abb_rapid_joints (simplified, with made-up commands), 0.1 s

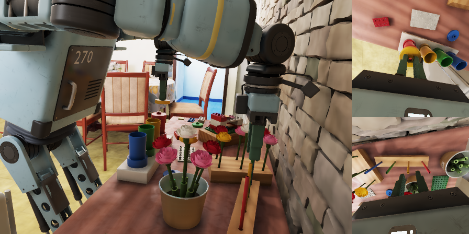R joints 108 32 -100 66 -87 81 -150, 608 -262 188, 1 -1 -100, 6 -100 1, 28. L joints 113 45 -103 139 84 -76 100, 305 143 203, 0 -9 -100, 9 -99 9, 16. Torso joints 468. Base. Camera 549 -764 381, -20 94 -26, 98 22 4
T_ROB_R: MoveAbsJ [108.2,32.2,-99.7,66.2,-86.6,81.0,-149.9], v10, fine, tool0;
T_ROB_R: g_MoveTo 28.3;
T_ROB_L: MoveAbsJ [112.7,44.7,-103.0,138.9,84.0,-76.3,99.6], v10, fine, tool0;
T_ROB_L: g_MoveTo 16.3;
Set_torso [468.4];
Set_base [0.0,0.0,0.0];

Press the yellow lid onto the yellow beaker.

T_ROB_R: MoveAbsJ [108.2,32.2,-99.7,66.3,-86.6,81.0,-149.8], v30, fine, tool0;
T_ROB_L: MoveAbsJ [111.8,35.8,-101.6,135.8,83.4,-75.6,105.6], v400, fine, tool0;
T_ROB_L: g_MoveTo 10.7;
